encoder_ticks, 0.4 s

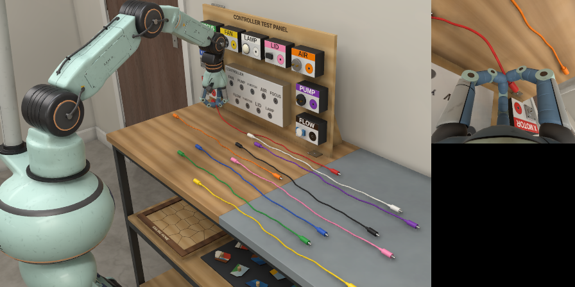R joints -13 53 63 2 53 -87, 633 168 73, 7 7 -100, -16 99 6, 0, tips 0 -1 131, 10 8 131, -8 5 131. Torso joints 290. Base. Camera -430 -1259 828, 53 72 -45, 79 -62 -7
1895,2647,2763,2067,2651,1060,0,0,-1,131,10,8,131,-8,5,131,290,0,0,2048

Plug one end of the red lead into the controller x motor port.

1954,2535,2942,2103,2531,1341,13,0,16,116,-12,-7,109,13,-7,111,290,0,0,2048
